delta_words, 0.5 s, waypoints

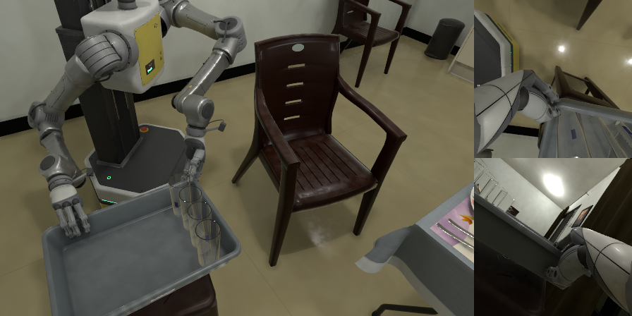R -385 757 497, 38 68 -63, 34 -73 -59, 2, tips 16 35 133, 28 54 133, 5 52 132, -11 53 131. L -101 728 682, -19 45 -87, -5 -89 -45, 3, tips 17 -41 135, 28 -60 137, 5 -60 136, -11 -53 131. Camera 1337, 4 67 74, 100 -7 0

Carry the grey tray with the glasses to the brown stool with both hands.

R right 3 down 33 away 6 tipaway 0 close 2t505541480i494486494m501493495r501495497 L right 4 down 32 away 4 tipaway 1 ccw 1 tipleft 2 close 3t505461479i492526487m500515493r500506497
